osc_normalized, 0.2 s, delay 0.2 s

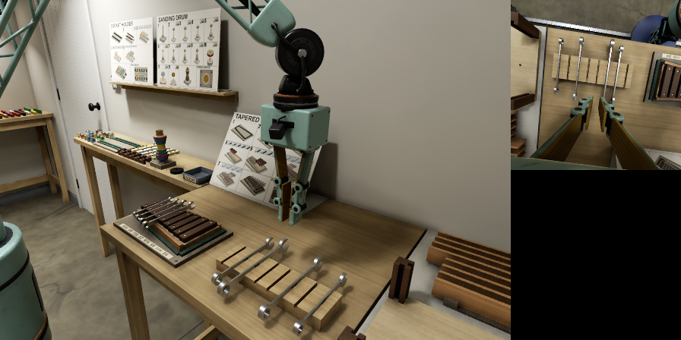R 544 -561 143, -1 1 -100, -1 100 1, 16. Base. Camera 12 -930 481, 70 62 -34, 66 -75 -1

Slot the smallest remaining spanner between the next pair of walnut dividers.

[0.000, -0.280, -0.060, 0.000, 0.000, 0.000, 0.82, 0.000, 0.000, 0.000]
